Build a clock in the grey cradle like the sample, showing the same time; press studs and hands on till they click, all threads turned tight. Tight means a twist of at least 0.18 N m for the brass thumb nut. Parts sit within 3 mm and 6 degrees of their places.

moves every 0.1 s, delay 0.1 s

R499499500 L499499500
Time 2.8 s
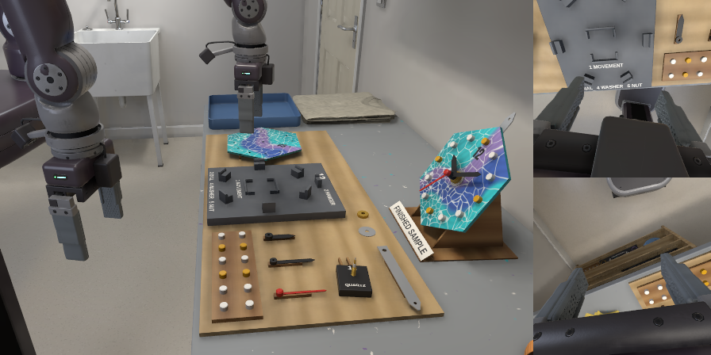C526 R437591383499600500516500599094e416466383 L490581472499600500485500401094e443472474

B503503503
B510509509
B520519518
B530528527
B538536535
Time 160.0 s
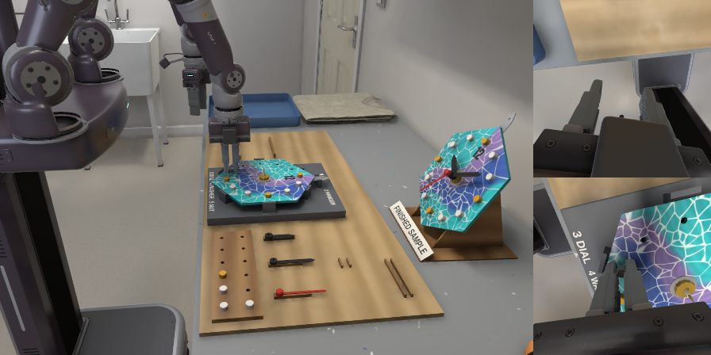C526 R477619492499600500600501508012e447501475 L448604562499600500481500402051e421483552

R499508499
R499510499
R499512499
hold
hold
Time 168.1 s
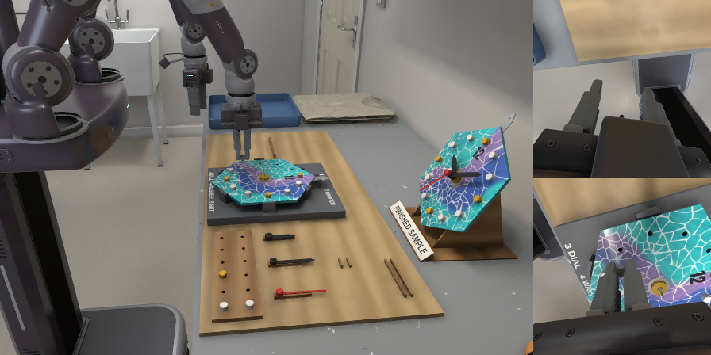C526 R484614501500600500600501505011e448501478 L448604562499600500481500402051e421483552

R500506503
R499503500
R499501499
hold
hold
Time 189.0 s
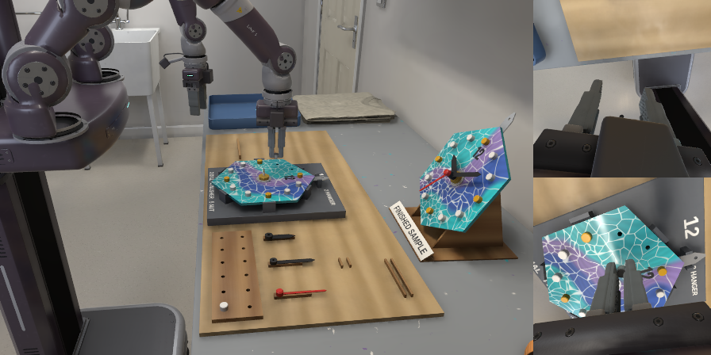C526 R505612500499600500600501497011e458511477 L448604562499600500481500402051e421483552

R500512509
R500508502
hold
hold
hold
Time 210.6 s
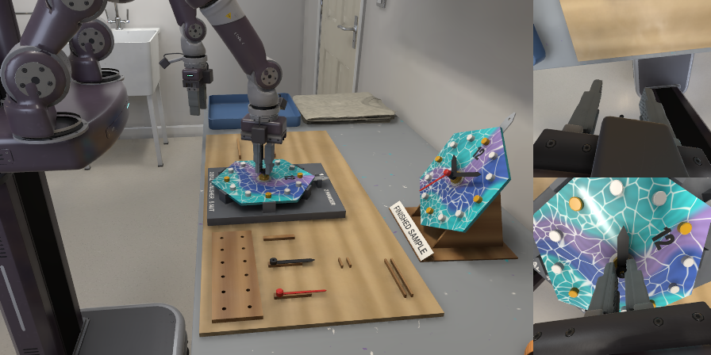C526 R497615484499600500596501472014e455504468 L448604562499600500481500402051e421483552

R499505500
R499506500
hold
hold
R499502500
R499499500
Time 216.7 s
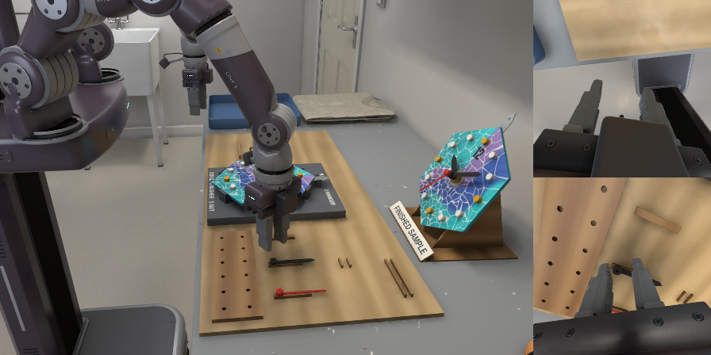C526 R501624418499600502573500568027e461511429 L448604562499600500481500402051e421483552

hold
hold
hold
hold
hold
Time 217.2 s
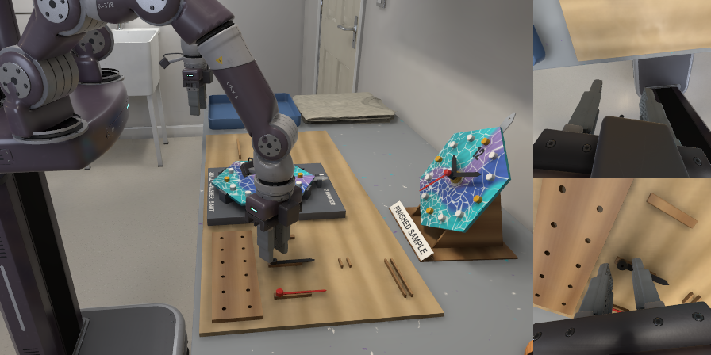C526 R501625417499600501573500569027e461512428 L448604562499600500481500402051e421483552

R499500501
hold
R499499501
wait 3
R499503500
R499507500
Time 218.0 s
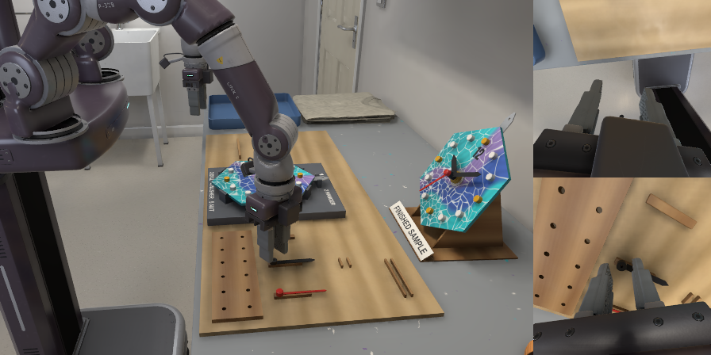C526 R501626417499600501573500569027e461512428 L448604562499600500481500402051e421483552

R499510500
R499509500
hold
R499501500
hold
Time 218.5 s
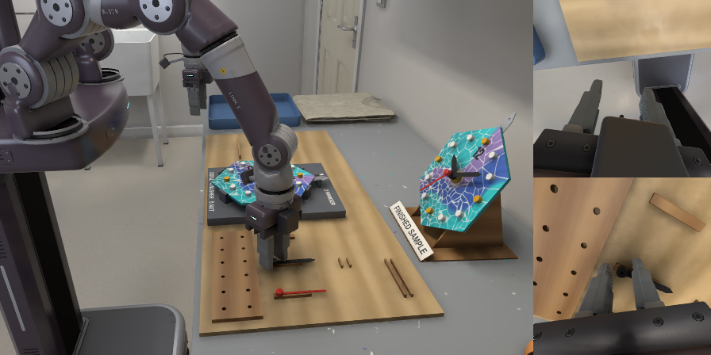C526 R501629417499600501573500569027e462515428 L448604562499600500481500402051e421483552

R499499500500499500472
hold
hold
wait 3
R499494500
R499489501
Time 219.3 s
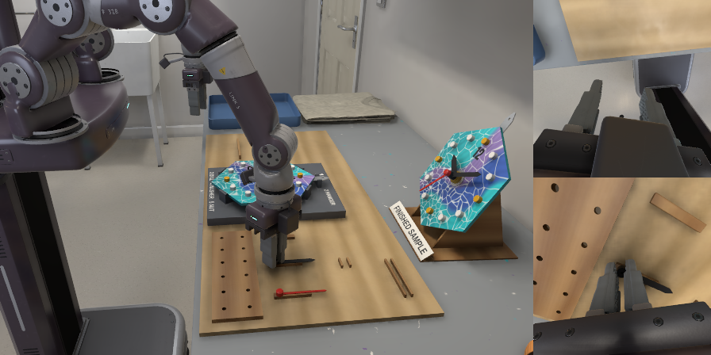C526 R501629417499600501572500569012e462514428 L448604562499600500481500402051e421483552

R498483507500503500500
R498479515500507500500
R497476532500514500500
R496476548500521500500
R495480558501525501500
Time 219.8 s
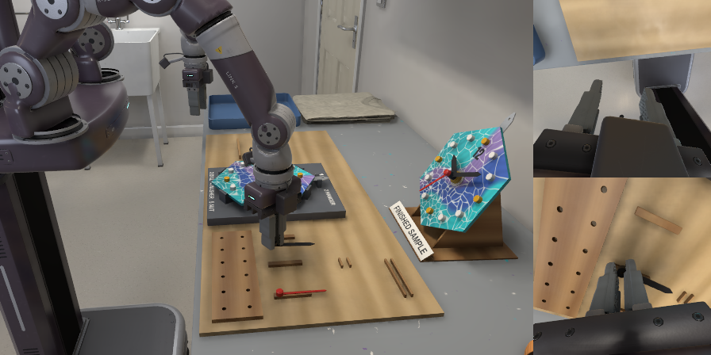C526 R500620426500600500581500558012e458505436 L448604562499600500481500402051e421483552

R495483561501527500500
R496485562501527500500
R495486563501528500500
R495487563501528500500
R495487563501528500500
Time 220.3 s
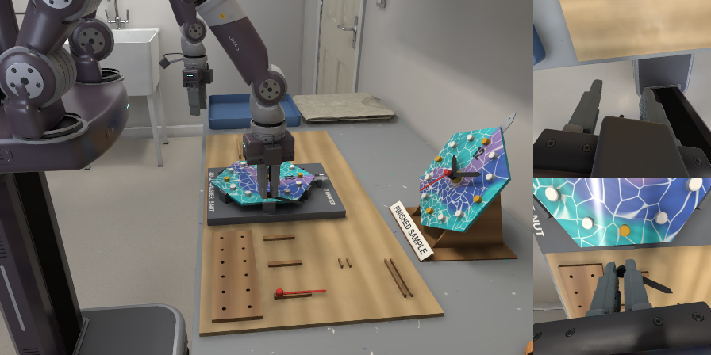C526 R498611461500600500600500508012e454499455 L448604562499600500481500402051e421483552

R495488560501526500500
R495490553501524500500
R497498537501517500500
R498505520501509500500
R499508508
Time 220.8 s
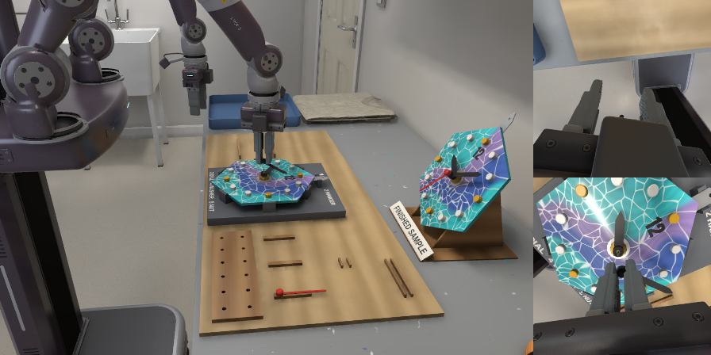C526 R497608483499600500597500475012e452500467 L448604562499600500481500402051e421483552

R500506502501501500500
R500503499
R499501499
hold
hold
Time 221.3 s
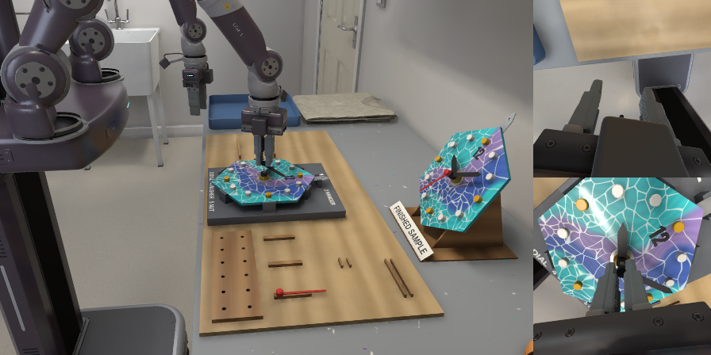C526 R497610484499600501596501473012e453501467 L448604562499600500481500402051e421483552

hold
hold
R499499498
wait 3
R499502500
R499504500
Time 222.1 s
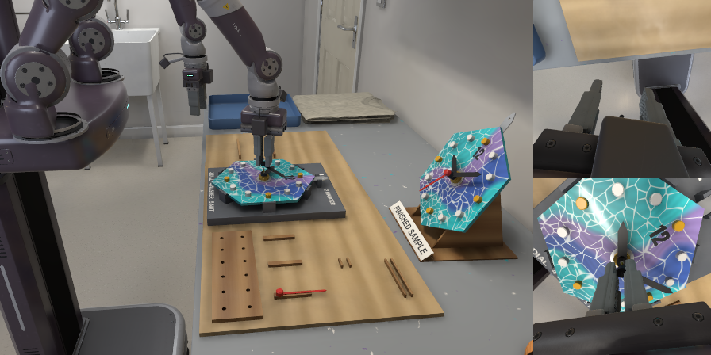C526 R497611484499600501596501473012e453501467 L448604562499600500481500402051e421483552

R499506500
R499505500
R499504499
hold
R500501499
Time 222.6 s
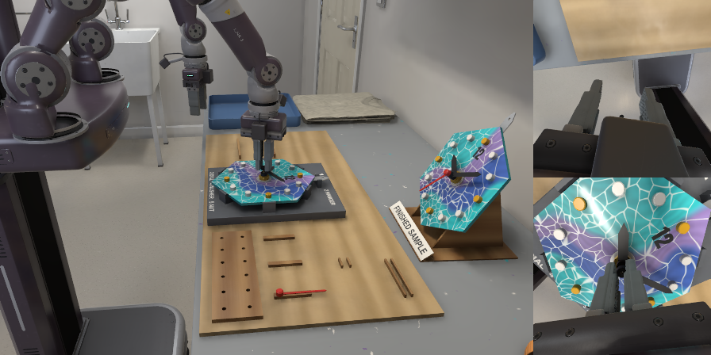C526 R497613484499600501596501473012e454503468 L448604562499600500481500402051e421483552

R500501500
R500503500
R500505500
hold
hold
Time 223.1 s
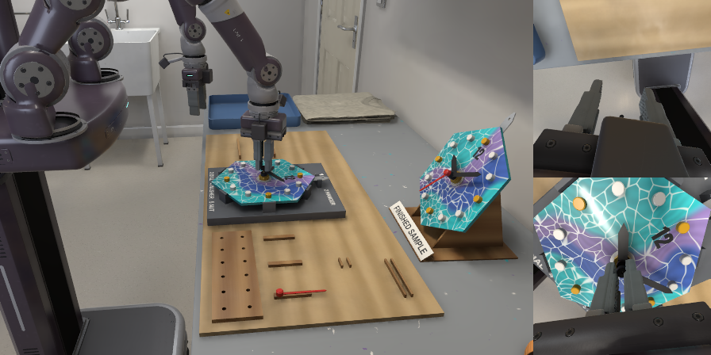C526 R497613484499600501596501473012e454503468 L448604562499600500481500402051e421483552

R500506499
hold
R500505499
R500502500
R500499500
hold
R499499499
hold
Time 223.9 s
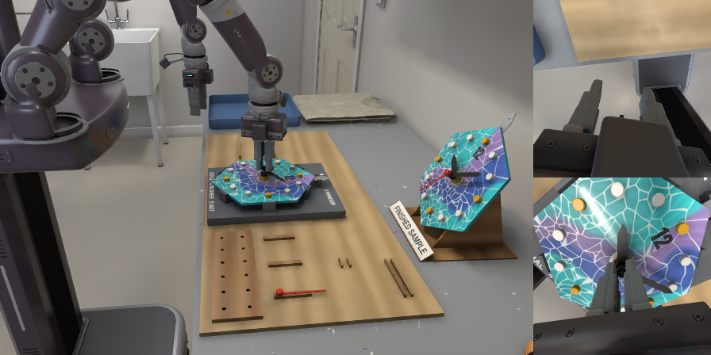C526 R497613484499600501596501473012e454503468 L449604562499600500481500402051e421483552

R499501499
R499503500
R499504500
hold
R499500499
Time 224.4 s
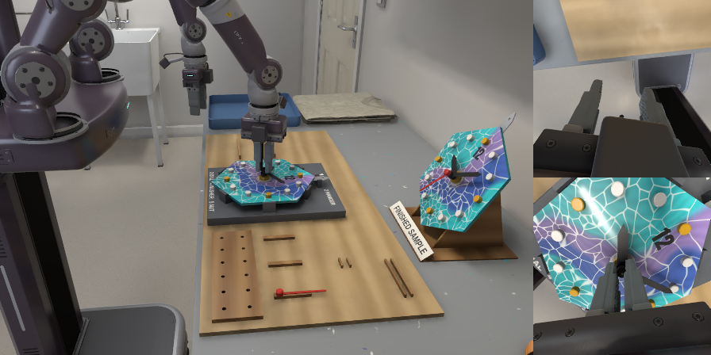C526 R497615484499600501596501473012e455504468 L448604562499600500481500402051e421483552

hold
hold
R499500500500500500510
R499500500500500500509
hold
R499499499
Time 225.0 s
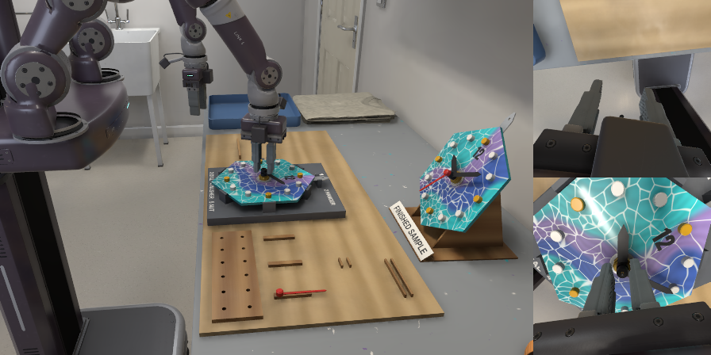C526 R497615484499600500596501473021e455504468 L448604562499600500481500402051e421483552

hold
R499495499
R499492499
R500493499
hold
hold
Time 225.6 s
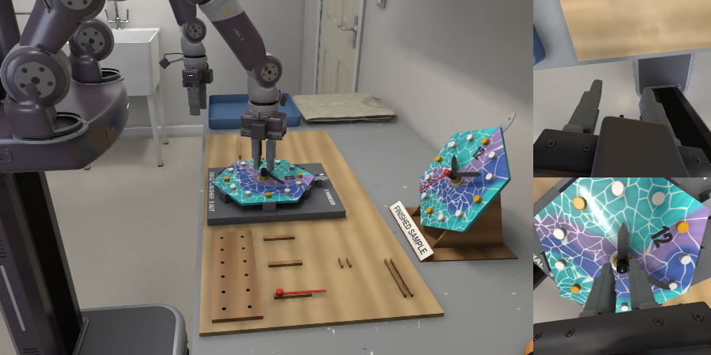C526 R497613484499600501596501473021e454503467 L448604562499600500481500402051e421483552

hold
R499499500500500500486
hold
hold
hold
R499501499
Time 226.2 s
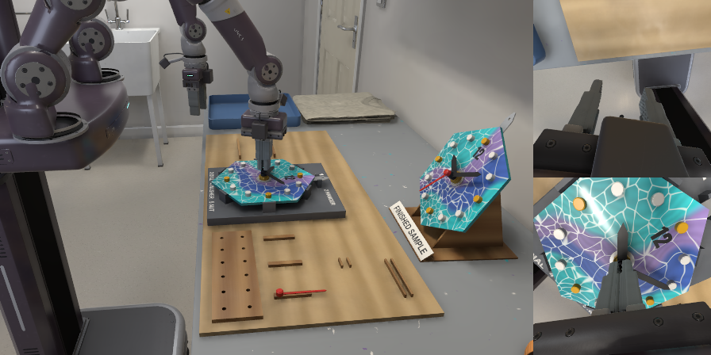C526 R497613484499600500596501473004e454503468 L448604562499600500481500402051e421483552

R499503499
R499506499
R499509500
R499513500
R499516499
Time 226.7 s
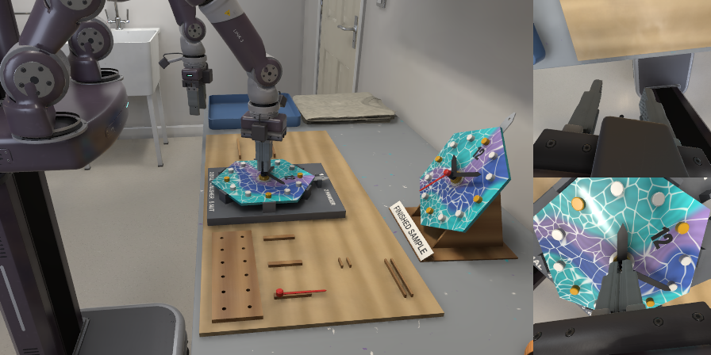C526 R497614484500600501596500473004e455504468 L448604562499600500481500402051e421483552

R499518499
hold
hold
hold
R498514499
R498510499
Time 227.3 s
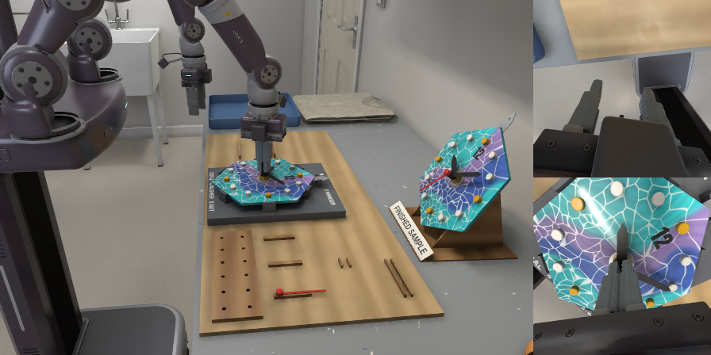C526 R497614484500600501596500473004e455504468 L448604562499600500481500402051e421483552

R499506499
R499501500
R499496500
R499491497500499500524
R500488484500497500500
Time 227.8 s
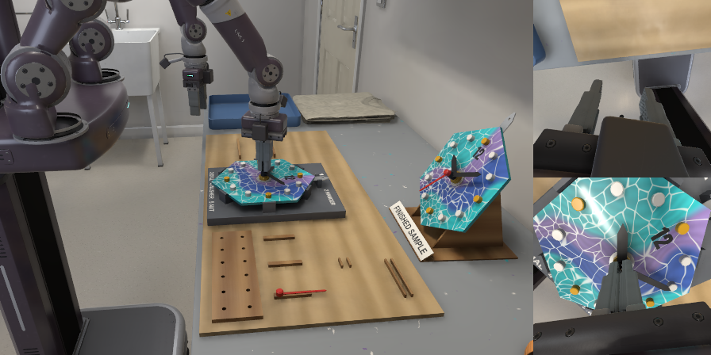C526 R497613483499600500596501474006e454503467 L449604562499600500481500402051e421483552

R501489467500495499500
R502497451500493500500
R504504441500491500500
R504508436500490500500
R504509436500489500500
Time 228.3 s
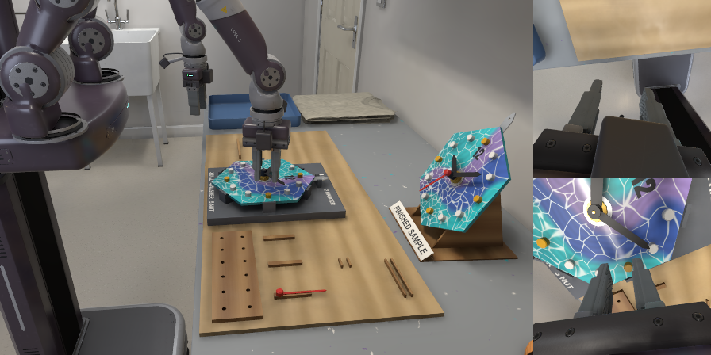C526 R499612456499600502599501489028e455500453 L448604562499600500481500402051e421483552

R504509436499489500500
R504509436499489499500
R504509436499490499500
R504510436499490500500
R505510436499489500500
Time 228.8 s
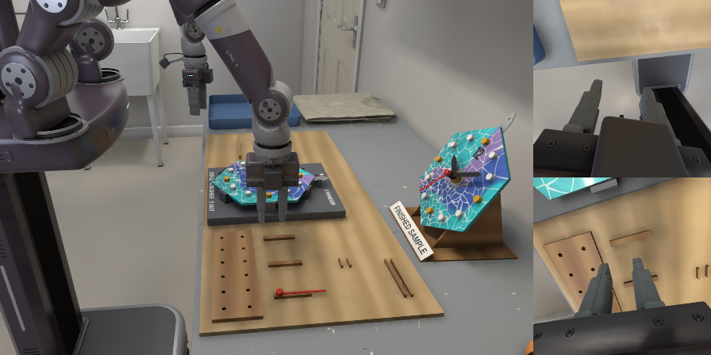C526 R501617423499600502600501508028e458505434 L448604562499600500481500402051e421483552

R504510436499489500500
R504510439498490499500
R503511445498491499500
R502512461499494500500
R501512478499497500500
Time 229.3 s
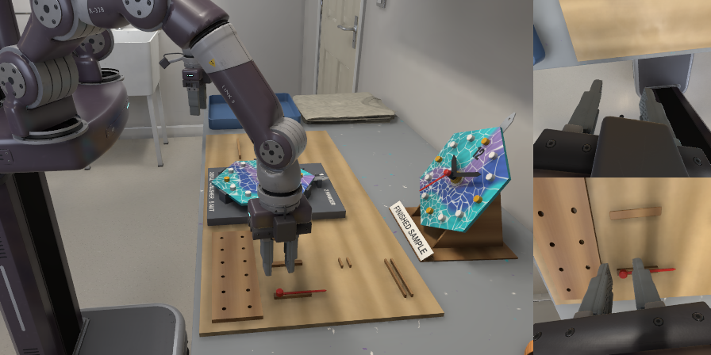C526 R503624397499600502598501522028e460515418 L448604562499600500481500402051e421483552

R500507491
R500502497499499499500
hold
hold
R499499501
hold
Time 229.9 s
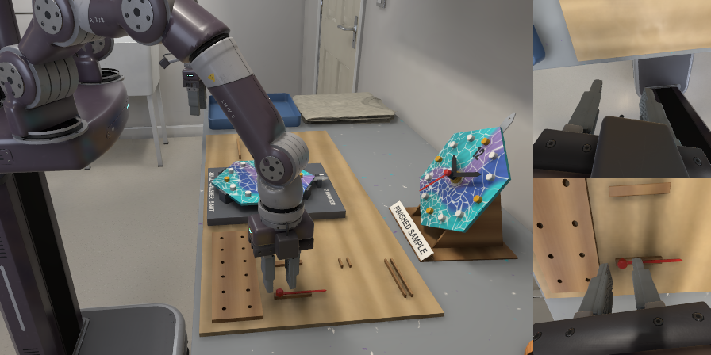C526 R503625396500600501597500523028e460517416 L448604562499600500481500402051e421483552

R499499502
hold
hold
hold
R500503501
R500507501
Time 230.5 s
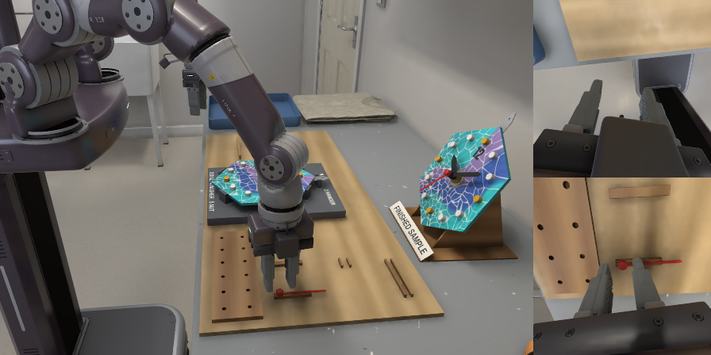C526 R503626396500600501597500523028e460517417 L448604562499600500481500402051e421483552

R499509500
R499509500
R499505500
hold
hold
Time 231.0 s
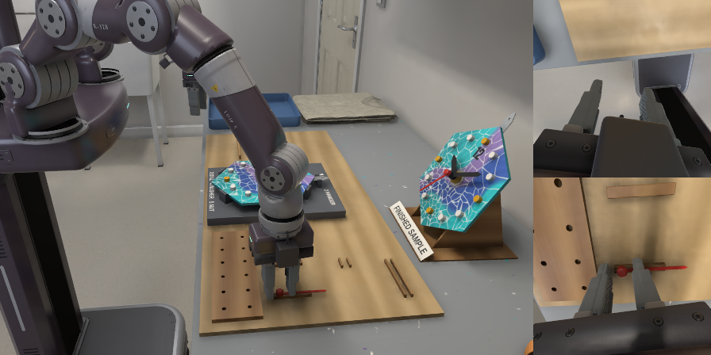C526 R503629396500600501597500523028e461520416 L448604562499600500481500402051e421483552

R499499501500500500472
hold
hold
hold
R499499500
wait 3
R499494501
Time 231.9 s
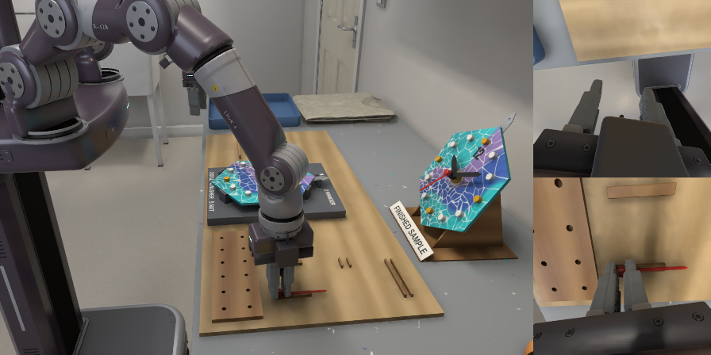C526 R503629396500600501597500523011e461520416 L448604562499600500481500402051e421483552

R499488502500499500500
R498483509500493500500
R497482518500485500500
R497483534500472500500
R496485548500460500500
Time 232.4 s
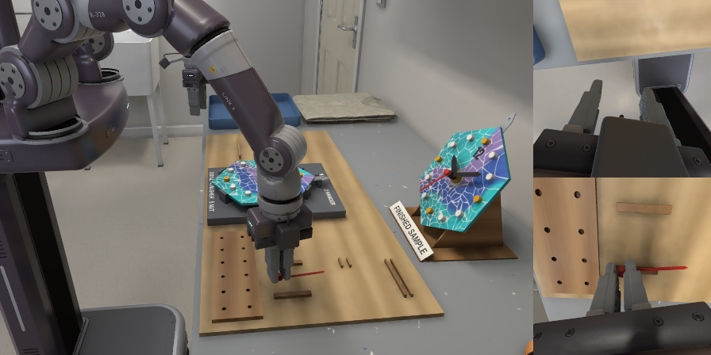C526 R503622404500600500590500544011e460512421 L448604562499600500481500402051e421483552

R495486555500453500500
R494486557501451501500
R494487557501451501500
R495487557501452500500
R495487557501452500500
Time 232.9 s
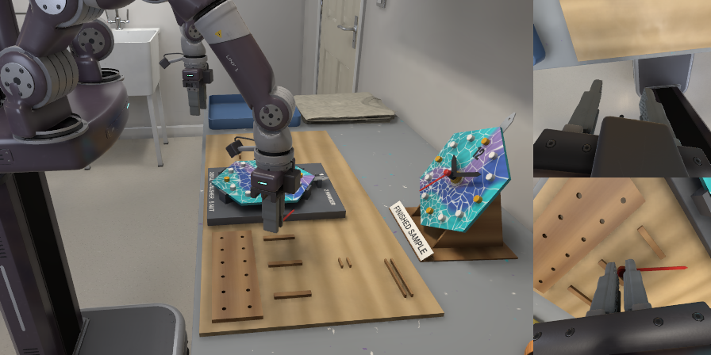C526 R501615432500600500525500597011e457503438 L448604562499600500481500402051e421483552

R494487557501451501500
R494488557501451501500
R495489557501451500500
R495490557501451500500
R495490556501452500500
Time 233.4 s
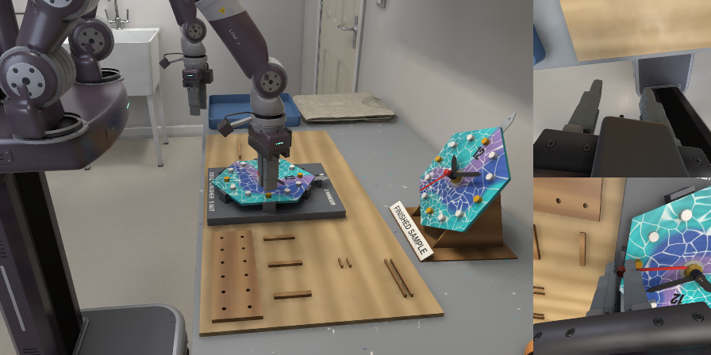C526 R498609464499600500435499576011e454499455 L448604562499600500481500402051e421483552

R495491555501453500500
R495492551501456500500
R496499537501468500500
R498506522501481500500
R499509509501492500500
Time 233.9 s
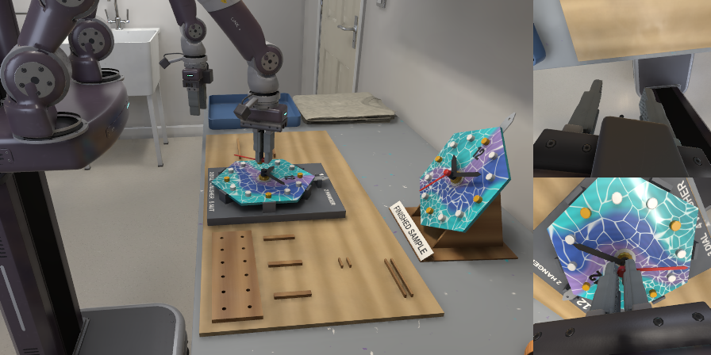C526 R497609484499600500404499528011e452500467 L448604562499600500481500402051e421483552

R499507502
hold
hold
hold
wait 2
R500499498
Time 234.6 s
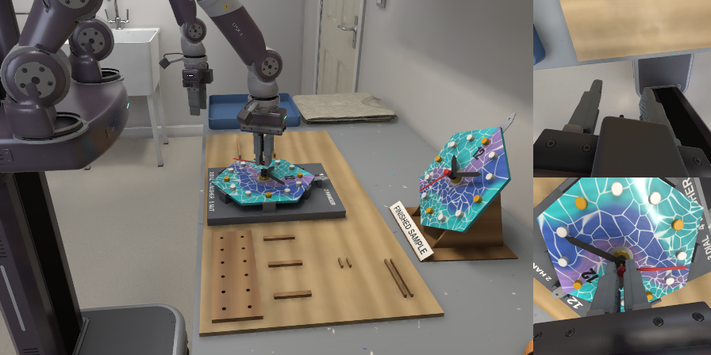C526 R497610484499600501404499528011e453501467 L448604562499600500481500402051e421483552

hold
hold
hold
R499503499499500500500
R499505499
R499505500
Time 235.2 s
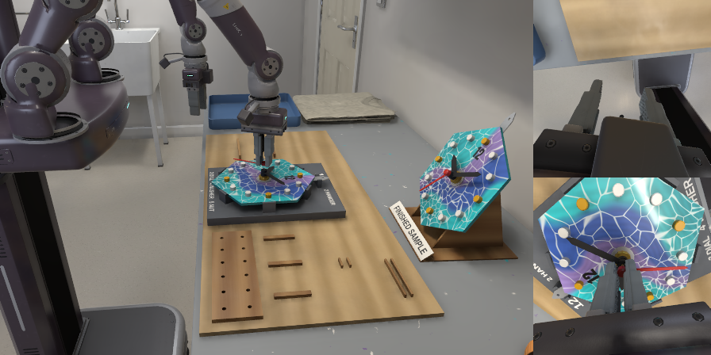C526 R497611483499600500404499528011e454502467 L448604562499600500481500402051e421483552

R499502500
hold
R499501499
R499502499
R499504499
hold
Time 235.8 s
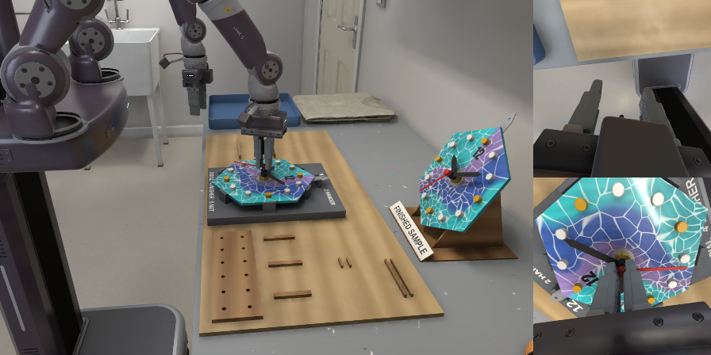C526 R497612483499600500404499528011e454502467 L448604562499600500481500402051e421483552

hold
R499501499
R499499499
hold
hold
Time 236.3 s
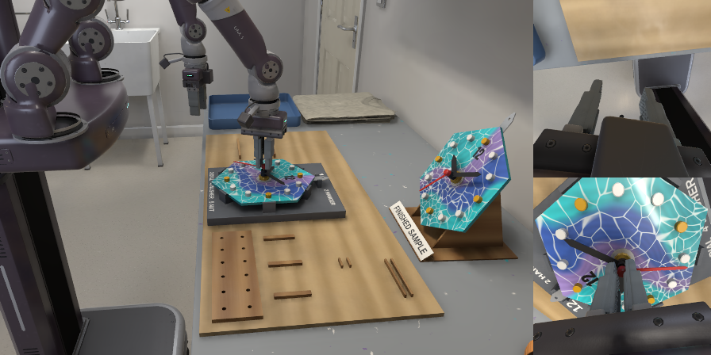C526 R497612483499600500404499528011e454502467 L448604562499600500481500402051e421483552

R498500500
R499501500
R499502499
R499502499
hold
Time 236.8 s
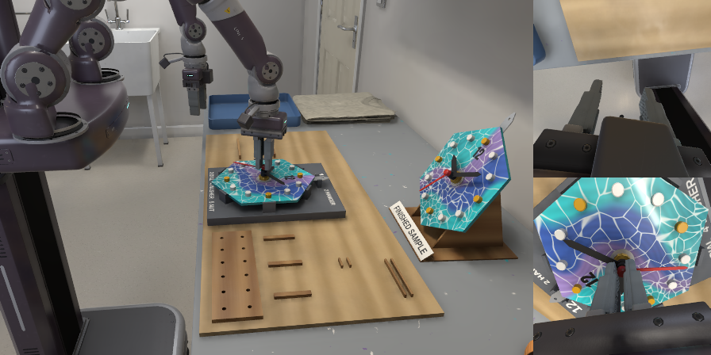C526 R497613483499600500404499528011e454503468 L448604562499600500481500402051e421483552

R499500500500499500500
hold
hold
R499500499500500500510
R499500499500500500509
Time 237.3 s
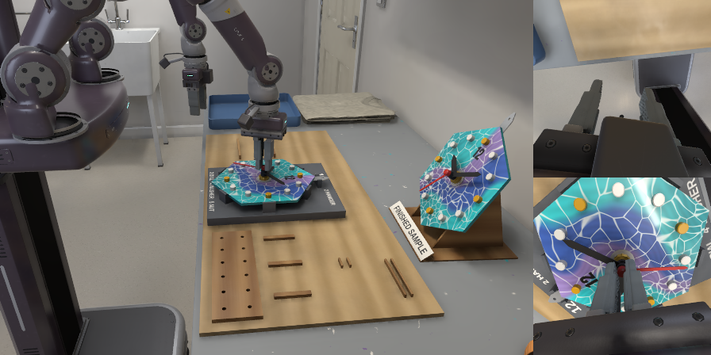C526 R497613483499600500404499527016e454503468 L448604562499600500481500402051e421483552

hold
hold
hold
R499494500
R500490501
R500492501
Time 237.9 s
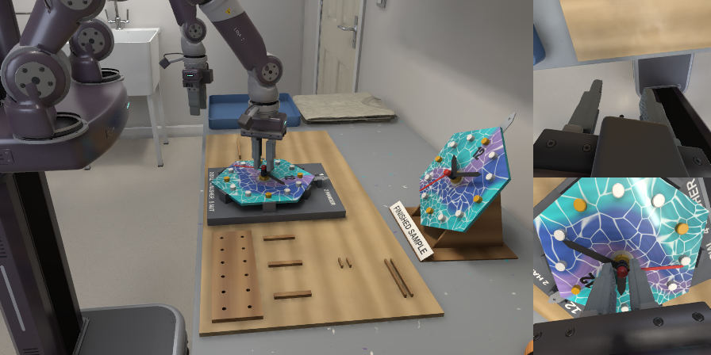C526 R497612483499600500404499527020e453502467 L448604562499600500481500402051e421483552

hold
R499499499
hold
R499499499500500500480
hold
hold
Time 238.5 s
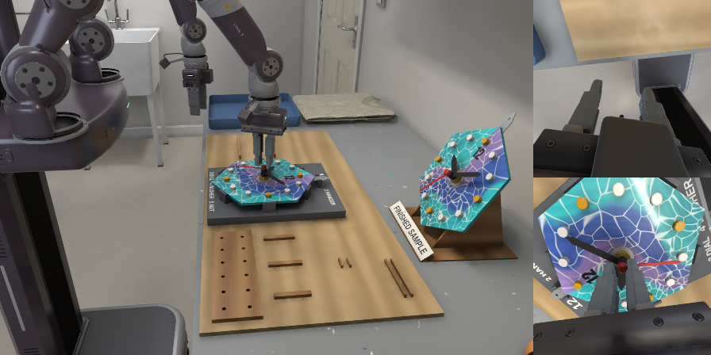C526 R497610484499600500404499527000e453501467 L448604562499600500481500402051e421483552

hold
R499500499
R499502499
R499505500
R499507500
R499511500
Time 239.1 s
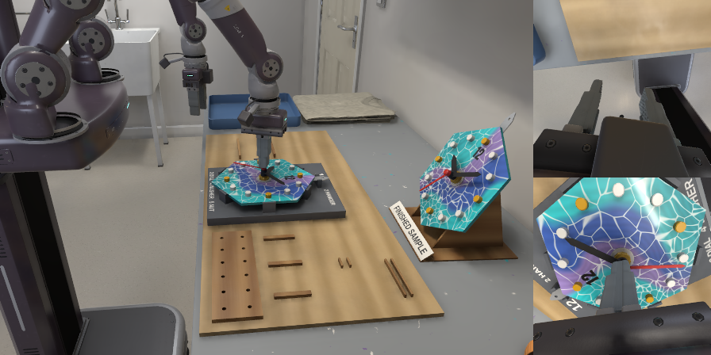C526 R497611484499600500404499527000e454502468 L448604562499600500481500402051e421483552

R499515500
R499517500
R499517500
hold
hold
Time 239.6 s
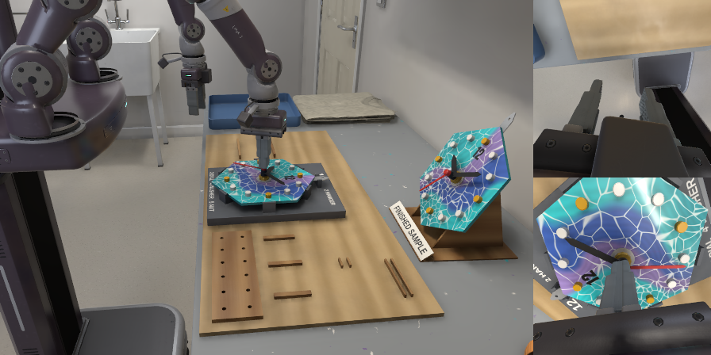C526 R497612484500600499404500527000e454503468 L448604562499600500481500402051e422483552

R499514500
R499510500
R499506500
R499501500
R499496500
R499491498500500500540
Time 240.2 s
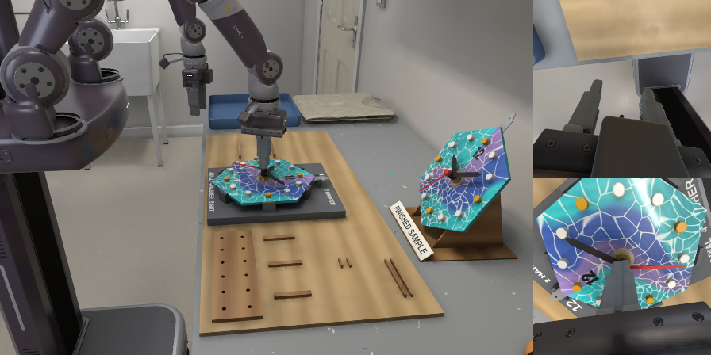C526 R497611484498600499404499527000e454502468 L448604562499600500481500402051e421483552

R499487489500500499540
R498486478500500499540
R498487471501500500521
R499488468
R499489468
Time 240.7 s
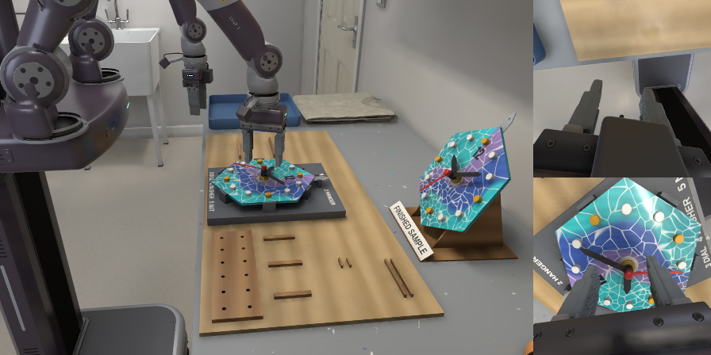C526 R497606475499600500404499527060e451496461 L448604562499600500481500402051e421483552

R500489468
R499489468
R499488468
R498489468
R499489468
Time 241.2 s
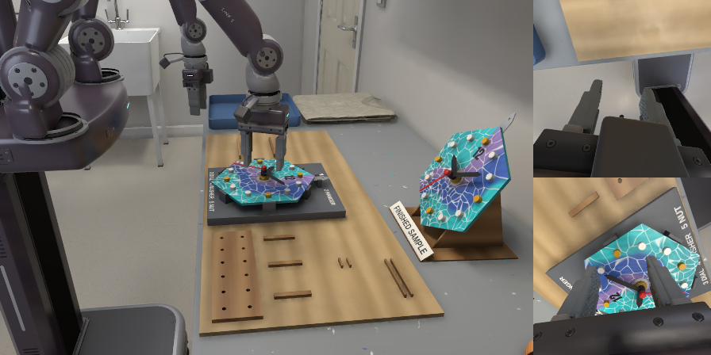C526 R497600458499600501404499527060e448492451 L448604562499600500481500402051e421483552

R499489468
R499489469
R498491473
R499492479
R499495489
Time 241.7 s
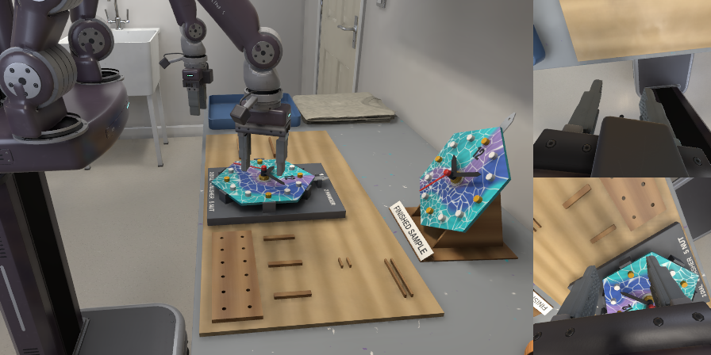C526 R496595442499600501404499527060e446489444 L448604562499600500481500402051e421483552

R499498496
hold
hold
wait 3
R499500501
hold
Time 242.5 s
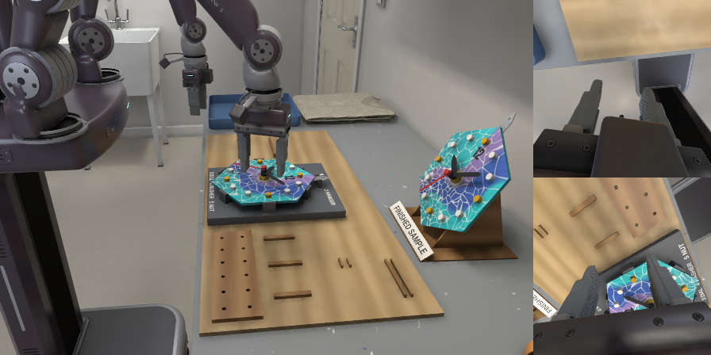C526 R496594441499600500404499527060e446489444 L448604562499600500481500402051e421483552

hold
hold
hold
hold
hold
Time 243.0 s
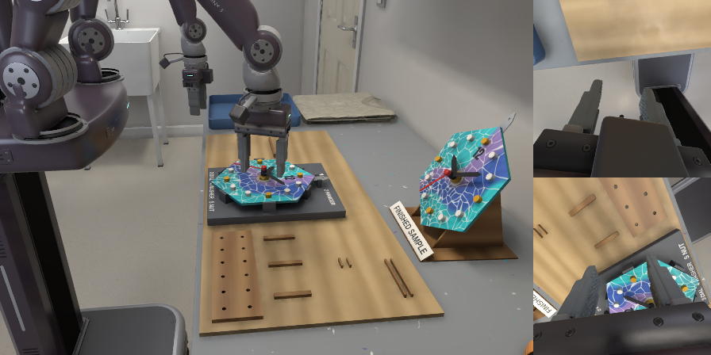C526 R496594441499600500404499527060e446489444 L448604562499600500481500402051e421483552

hold
hold
hold
hold
hold
